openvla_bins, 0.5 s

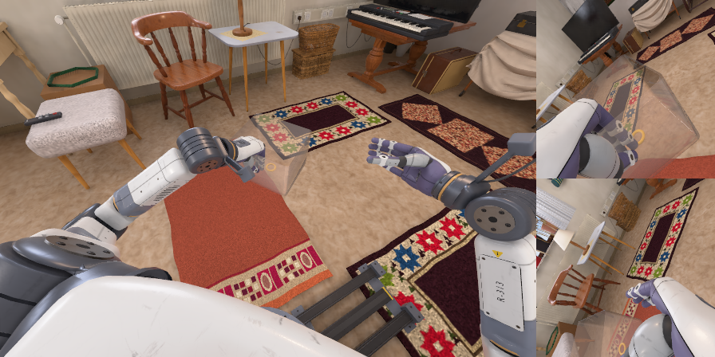R 242 -63 448, -88 -30 37, 47 -43 77, 96, tips 15 -12 123, 21 106 124, 4 106 125, -13 107 122, -28 104 102. L -29 -34 586, 17 47 87, -60 74 -29, 0, tips 15 -38 124, 22 -51 126, 3 -49 125, -12 -47 122, -27 -48 109. Head 22 50. Camera 1115, 0 -64 -77

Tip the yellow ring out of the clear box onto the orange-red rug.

128 148 152 128 128 128 255 128 128 128 128 128 128 128 128 128 128 128 128 128 128 128 128 148 152 128 128 128 0 128 128 128 128 128 128 128 128 128 128 128 128 128 128 128 128 128
